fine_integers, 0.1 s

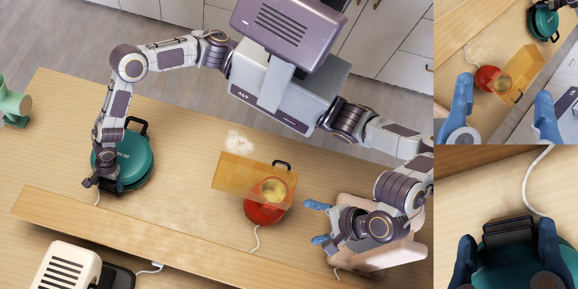R 492 -334 96, 33 9 -94, 27 -96 0, 72. L 366 245 471, 11 -58 -81, -61 -68 40, 72. Base. Camera 677 114 1322, -38 -17 -91, -53 85 6
49244,-33356,9620,-30213,-4150,-5253,7200,36640,24547,47071,24358,-7943,4020,7200,0,0,0

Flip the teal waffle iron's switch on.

48328,-33583,12112,-30184,-4160,-5553,7200,36648,24547,47068,24361,-7936,4023,7200,-2,3,0
